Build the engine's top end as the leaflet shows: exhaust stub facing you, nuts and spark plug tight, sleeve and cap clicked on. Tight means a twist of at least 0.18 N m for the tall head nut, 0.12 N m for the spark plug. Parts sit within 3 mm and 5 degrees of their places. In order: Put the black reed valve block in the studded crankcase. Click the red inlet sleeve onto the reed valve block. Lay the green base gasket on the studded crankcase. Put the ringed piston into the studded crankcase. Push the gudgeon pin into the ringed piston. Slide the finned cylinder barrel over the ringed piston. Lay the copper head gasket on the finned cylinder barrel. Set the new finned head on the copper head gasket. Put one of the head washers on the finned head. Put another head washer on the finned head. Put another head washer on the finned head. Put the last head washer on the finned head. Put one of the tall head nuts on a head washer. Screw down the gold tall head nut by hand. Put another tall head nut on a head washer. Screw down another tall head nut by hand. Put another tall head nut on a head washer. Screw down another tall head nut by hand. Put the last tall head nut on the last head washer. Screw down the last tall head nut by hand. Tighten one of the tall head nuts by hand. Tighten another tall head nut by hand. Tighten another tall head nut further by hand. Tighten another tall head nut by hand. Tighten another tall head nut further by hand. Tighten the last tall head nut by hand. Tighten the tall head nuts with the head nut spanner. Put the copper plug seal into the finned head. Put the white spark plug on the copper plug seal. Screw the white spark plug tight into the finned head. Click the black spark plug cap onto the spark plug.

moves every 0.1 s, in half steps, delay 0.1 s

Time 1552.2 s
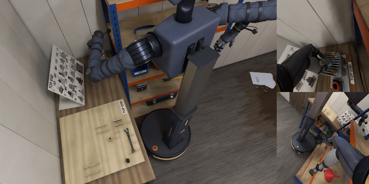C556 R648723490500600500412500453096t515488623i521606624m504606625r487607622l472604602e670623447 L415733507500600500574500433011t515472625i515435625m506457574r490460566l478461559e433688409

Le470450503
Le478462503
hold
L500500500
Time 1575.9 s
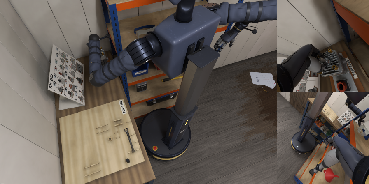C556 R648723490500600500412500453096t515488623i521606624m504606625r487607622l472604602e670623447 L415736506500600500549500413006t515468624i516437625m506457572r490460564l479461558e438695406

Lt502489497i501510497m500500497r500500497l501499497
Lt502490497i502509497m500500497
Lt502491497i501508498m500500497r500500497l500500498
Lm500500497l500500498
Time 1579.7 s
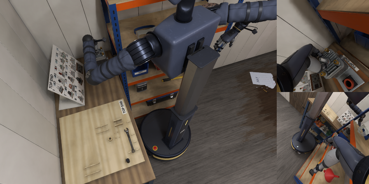C556 R648723490500600500412500453096t515488623i521606624m504606625r487607622l472604602e670623447 L415736506500600500514500401006t517468624i515438625m507455562r490457556l478459551e435690405

L500498502500530500500
L500498502500522500500
Lt496479492
hold
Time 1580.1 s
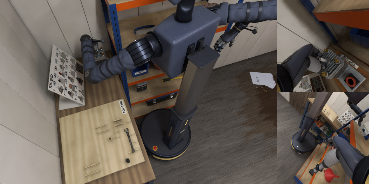C556 R648723490500600500412500453096t515488623i521606624m504606625r487607622l472604602e670623447 L415736506500600500501500400006t518468624i515438625m507455562r490457556l478459551e434689406

hold
hold
Lt494479492i504520492
hold
hold
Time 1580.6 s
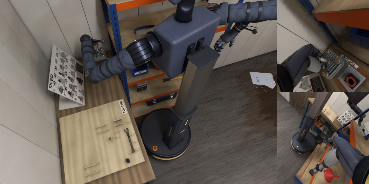C556 R648723490500600500412500453096t515488623i521606624m504606625r487607622l472604602e670623447 L415736506500600500500500400006t517468624i516438625m507455562r490457556l478459551e434689406

L502500501500514498500
L502500501500526498500
L502498501500520500500
hold
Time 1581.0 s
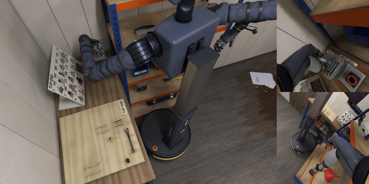C556 R648723490500600500412500453096t515488623i521606624m504606625r487607622l472604602e670623447 L415736507500600500489500401006t517468624i516438625m507455562r490457556l478459551e433688408

hold
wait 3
L502500501500518500500t493479492
L502500501500532500500
L502498501500538500500
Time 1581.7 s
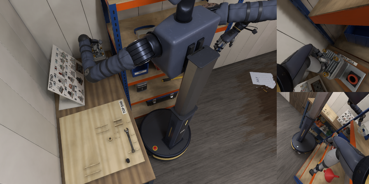C556 R648723490500600500412500453096t515488623i521606624m504606625r487607622l472604602e670623447 L415736507500600500483500401006t517468624i516438625m507455562r490457556l478459551e433688409

L502498501500536500500
L502498501500524500500
hold
hold
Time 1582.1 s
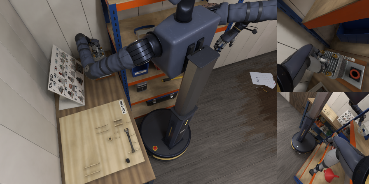C556 R648723490500600500412500453096t515488623i521606624m504606625r487607622l472604602e670623447 L415736507500600500461500408007t518468624i516438625m507455562r490457556l478459551e433686413

hold
hold
Lt490479492
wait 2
L502500500498516500500
L502500500498532500500
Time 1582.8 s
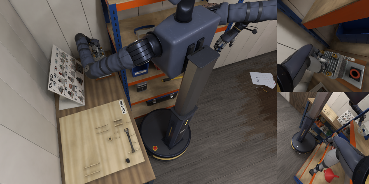C556 R648723490500600500412500453096t515488623i521606624m504606625r487607622l472604602e670623447 L415736507500600500461500408007t518468624i516438625m507455562r490457556l478459551e433686413

L502500501500540500500
L502500501500538500500
L502500500500524498500
hold
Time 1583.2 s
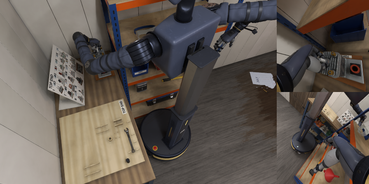C556 R648723490500600500412500453096t515488623i521606624m504606625r487607622l472604602e670623447 L415736507500600500440500420007t519469624i516438625m507455562r490457556l478459551e433684420

hold
hold
hold
hold
L497500503503516503500
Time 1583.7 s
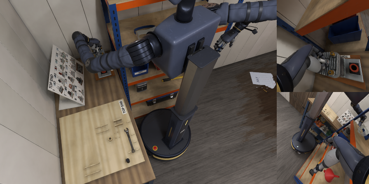C556 R649723490500600500412500453096t515488623i521606624m504606625r487607622l472604602e670623447 L416736506501600499437500422007t518468624i517439625m507454562r490457556l478459551e433684421

L497500503503532503500
L497500503500538502500
L497500503500536502500
L497500503502522501500
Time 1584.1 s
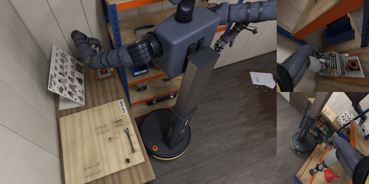C556 R649723490500600500412500453096t515488623i521606624m504606625r487607622l472604602e670623447 L416736506501600499424500435006t520468624i517439624m506454562r490457556l478459551e434681428

hold
hold
hold
hold
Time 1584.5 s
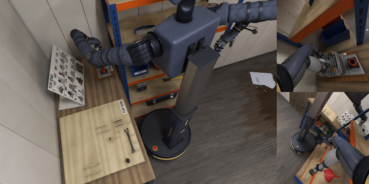C556 R649723490500600500412500453096t515488623i521606624m504606625r487607622l472604602e670623447 L415736506501600499418500443006t521468624i517439624m506454562r490457556l478459551e434679431

hold
L499502504500516502500
L499502504500532502500
L499502504502538501500
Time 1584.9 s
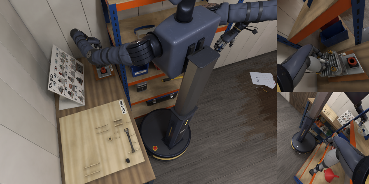C556 R648723490500600500412500453096t515488623i521606624m504606625r487607622l472604602e670623447 L416736506501600499414500449006t521468624i517439624m507454562r490457556l478459551e435678433

L499500504502536501500
L500500502500524502500
L500500502
hold
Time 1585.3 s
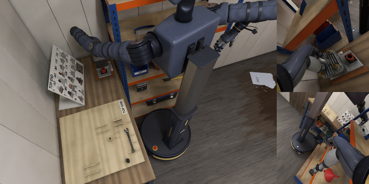C556 R648723490500600500412500453096t515488623i521606624m504606625r487607622l472604602e670623447 L415736507500600499405500467007t516468624i516438624m507455562r490457556l478459551e437673443

hold
hold
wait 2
Lt489508499i499496500m499503500r500502501l501502502
Lt490509498
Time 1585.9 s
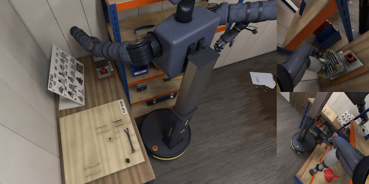C556 R648723490500600500412500453096t515488623i521606624m504606625r487607622l472604602e670623447 L415736507500600499405500467007t516468624i516438624m507455562r490458556l478459551e438672443

Lt493509498i499496499m499503500r500502501
L500502498500500500500t498506499i500496499m499502501r500502501l501501501
Lt499499501i502495501m500502501r500502501l502501501
L500500498t499496501r500502501
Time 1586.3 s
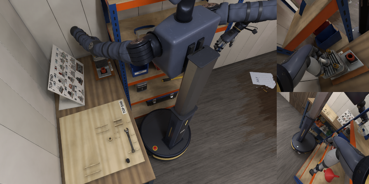C556 R649723490500600500412500453096t515488623i521606624m504606625r487607622l472604602e670623447 L416736507500600500405500468017t506478622i516433624m505459563r490461558l479461553e438672443

Li502498501
Li503500501
Lt500499500
Li503500500
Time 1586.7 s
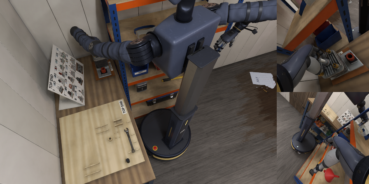C556 R648723490500600500412500453096t515488623i521606624m504606625r487607622l472604602e670623447 L415736507500600500405500468014t506474623i519430626m506460563r490462559l480462554e438673443

Li501500500
hold
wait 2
L500500500500484500500
L498500500500468500500
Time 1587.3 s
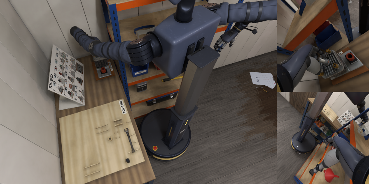C556 R648723490500600500412500453096t515488623i521606624m504606625r487607622l472604602e670623447 L415736507500600500406500466014t506474623i521430626m506460563r490462559l480462554e438673443

L497500497500464500500
L500500498502464500500
L500500500502462500500e487522445
L500500500500462500500
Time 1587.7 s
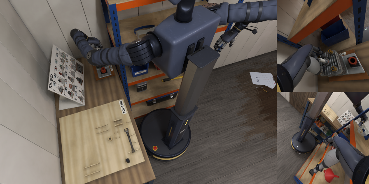C556 R648723490500600500412500453096t515488623i521606624m504606625r487607622l472604602e670623447 L415736507500600500419500442014t506474623i521430626m506460563r490462559l480462554e435679432

L500500500500462500500
L500500500502462500500
L500500498502464500500
L498500499500464500500
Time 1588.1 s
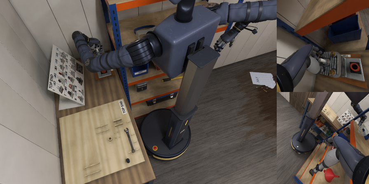C556 R648723490500600500412500453096t515488623i521606624m504606625r487607622l472604602e670623447 L415736507500600500438500421014t506474623i521430626m506460563r490462559l480462554e433683422

L498500499500462500500
L500500500500462500500
L500500500500464500500
L500500500500464500500
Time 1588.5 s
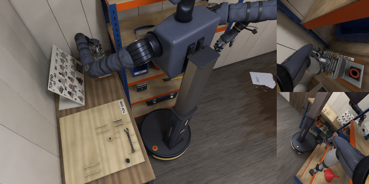C556 R648723490500600500412500453096t515488623i521606624m504606625r487607622l472604602e670623447 L415736507500600499463500407014t506474623i521430626m506460563r490462559l480462554e433686414

L500500498500462500500
L500500500500464500500
L500500500502478500500
L500500500
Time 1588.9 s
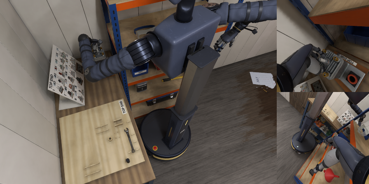C556 R648723490500600500412500453096t515488623i521606624m504606625r487607622l472604602e670623447 L415736507500600500488500401014t506474623i521430626m506460563r490462559l480462554e433688408

hold
hold
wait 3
Lt509495501i494502500m500497511r500498507l499499506
L500502500498500500500
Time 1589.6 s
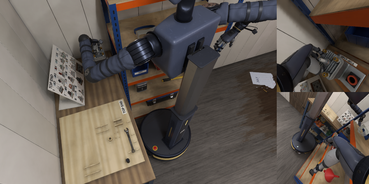C556 R648723490500600500412500453096t515488623i521606624m504606625r487607622l472604602e670623447 L415736507500600500489500401014t506474623i521430626m506460563r490462559l480462554e433688408

Lt507495501i496504500
Lt502496500i499506500
Lt501501500i500507500
Li500507500
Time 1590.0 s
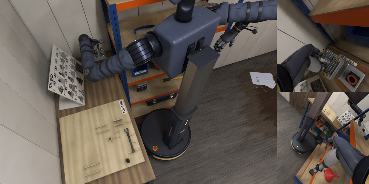C556 R648723490500600500412500453096t515488623i521606624m504606625r487607622l472604602e670623447 L415736507500600499489499401009t514469625i515434626m506457574r490460566l478461560e433688408

Lt501497499i500503499
Lt501492498i501507497m500500499r500500499l501500498
Lm501500497r500500497l501500497
Lt501494499i501505499
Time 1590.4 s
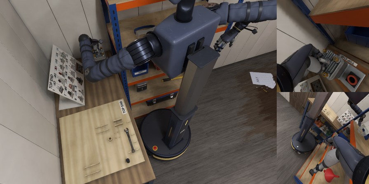C556 R648723490500600500412500453096t515488623i521606624m504606625r487607622l472604602e670623447 L415736507500600499489499401008t514470624i515438626m506457574r490460566l479461559e433688408

Lt501492499i501507499m500500497r500500497l500500498
Lt501485496i502514496m500500497l500499498
Lt503478492i504522491m500500497r500500497l500499498
Lt502484495i503516494m500500497l501499498
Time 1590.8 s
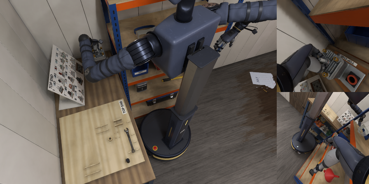C556 R648723490500600500412500453096t515488623i521606624m504606625r487607622l472604602e670623447 L415736507500600499489499401007t514469625i515438626m506456570r490460562l479461556e433688408

Lm500500497r500500497l500499498
Lt502481493i503518493m500500497r500499497l500499498
Lt501484495i502515495m500500497l500500498
Lm500500497r500499498l500499498
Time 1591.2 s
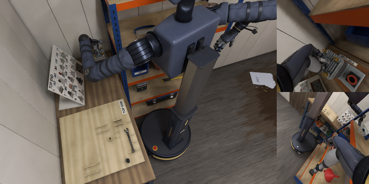C556 R648723490500600500412500453096t515488623i521606624m504606625r487607622l472604602e670623447 L415736507500600499489499401006t515468624i516438625m507456566r490459558l478459553e433688408

Lt502481494i502519493m500499498
Lt502484495i502516495r500499499l500499499
Lm500499499
Lr499499499
Lr499499499
L500500500500502500500
L500500500500514500500
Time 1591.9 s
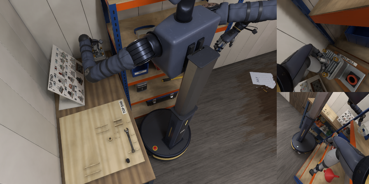C556 R648723490500600500412500453096t515488623i521606624m504606625r487607622l472604602e670623447 L415736507500600499489499401007t515468624i515438626m507455563r490458556l478458551e433688408

L502500500500524500500
L502500500502518500500
hold
L502500500t500481493i503519493
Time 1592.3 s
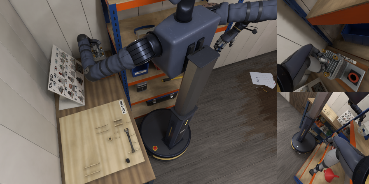C556 R648723490500600500412500453096t515488623i521606624m504606625r487607622l472604602e670623447 L415736507500600500477500403007t516468624i515438626m507455563r490457556l478458551e433687410

Lt500478492i504522491
Lt501473489i505527488
Lt501470487i506530486
Lt501467485i506532484
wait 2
L502500501498512500500
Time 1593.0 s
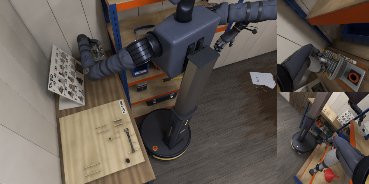C556 R648723490500600500412500453096t515488623i521606624m504606625r487607622l472604602e670623447 L415736507500600500477500403006t516467624i516438625m507455563r490457556l478458551e433687409

L502500501498522500500
L502500501500518500500
hold
hold
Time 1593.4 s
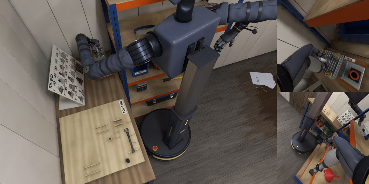C556 R648723490500600500412500453096t515488623i521606624m504606625r487607622l472604602e670623447 L414736507500600500468500405006t518468624i515438625m507455563r490457556l478458551e433687412

hold
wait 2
L504500499500510500500t498468485
L504500499500518500500
L504500501500514500500
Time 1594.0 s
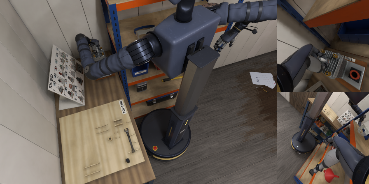C556 R648723490500600500412500453096t515488623i521606624m504606625r487607622l472604602e670623447 L414736507500600500465500406006t518467624i515438625m507455563r490457556l478458551e433686412

hold
Lt495468485
hold
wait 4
L504500501500510500500
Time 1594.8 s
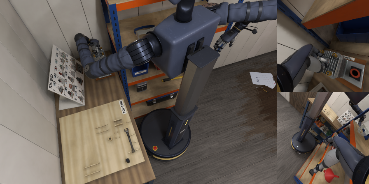C556 R648723490500600500412500453096t515488623i521606624m504606625r487607622l472604602e670623447 L414736507500600500460500408006t519467624i515438625m507455563r490457556l478458551e433686414

L504498501500518500500t494468485
hold
hold
Lt492468485i506533484
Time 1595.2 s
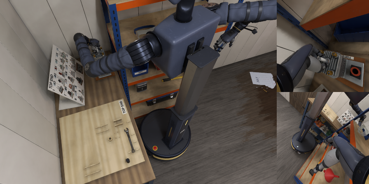C556 R648723490500600500412500453096t515488623i521606624m504606625r487607622l472604602e670623447 L414736507500600500454500411006t520467624i515438625m507455563r490457556l478458551e433686415

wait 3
Lt491468485i506533483
hold
hold
L506500501498510500500
L506500501500518500500t490468484
L506500501500514498500
hold
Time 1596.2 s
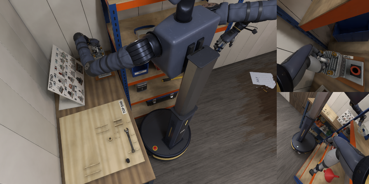C556 R648723490500600500412500453096t515488623i521606624m504606625r487607622l472604602e670623447 L414736507500600500449500414006t520467624i515438625m507455563r490457556l478458551e433685417

Lt489467485i506534483
L506498499500504500500
hold
hold
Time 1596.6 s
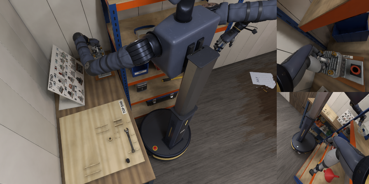C556 R648723490500600500412500453096t515488623i521606624m504606625r487607622l472604602e670623447 L414736507500600500448500415006t519468624i515438626m507455563r490457556l478458551e433685417

Lt497473487i506534482
Lt512489495i505528485
Lt511493498i504523487
R502498489 L501494477
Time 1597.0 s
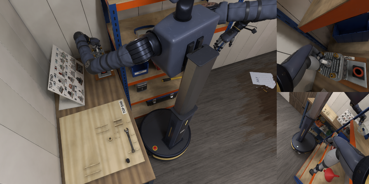C556 R648723491500600499412500453096t515488623i521606624m504606625r487607622l472604602e670623447 L415737510500600500447501415000t507444615i517449623m507454562r490457556l478458551e433685419

Lt510491497i504523487
L501496479t500501500i501508496m499504501r500503502l501502502
Lt500500499i499494500
Lt501500499i499494500m499504501r500503502l501502502
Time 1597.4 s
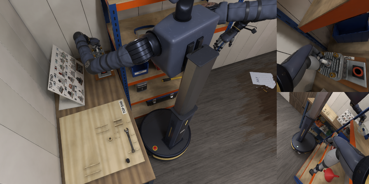C556 R648723491500600499412500453096t515488623i521606624m504606625r487607622l472604602e670623447 L415737509501600500446501416000t506445615i517447623m506455562r490459557l478459552e433685419

Li499494500m499504501r500502501l502502502
R501498496 L502500491t502498500i499494500
Li499494499
R502500500 Li499494499
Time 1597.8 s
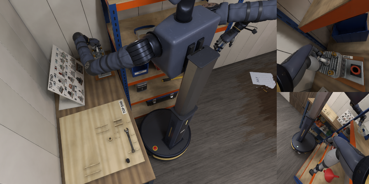C556 R648723490500600500412500453096t515488623i521606624m504606625r487607622l472604602e670623448 L415736507501600500447501415000t505447616i515435624m505458562r490462559l479462554e433685418

R503500497 L503502497i500495499m500501501
Li500499500
R500500498
L501504496
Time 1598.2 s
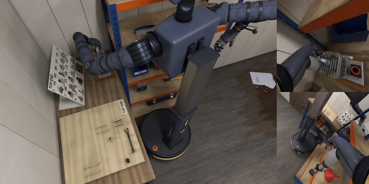C556 R648723490500600500412500453096t515488623i521606624m504606625r487607622l472604602e670623447 L415736507500600500447500415000t504448616i515430624m505459563r490462559l479462554e433685418

Lt503496499i500501500
hold
L501504498
L498504500
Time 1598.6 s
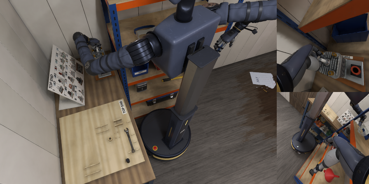C556 R648723490500600500412500453096t515488623i521606624m504606625r487607622l472604602e670623447 L415736507500600500447500415000t504448616i515431624m505458563r490462559l479462554e433685418

L492504502
L491504504
L489502507
hold
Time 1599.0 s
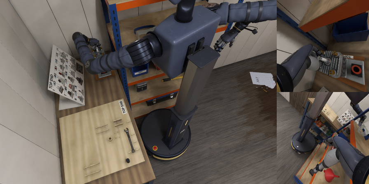C556 R649723490500600500412500453096t515488623i521606624m504606625r487607622l472604602e670623447 L414736508501600500446500416000t506448617i515431624m505458563r490462559l479462554e433684419

Li502500500
Li504499501
hold
Li503500501
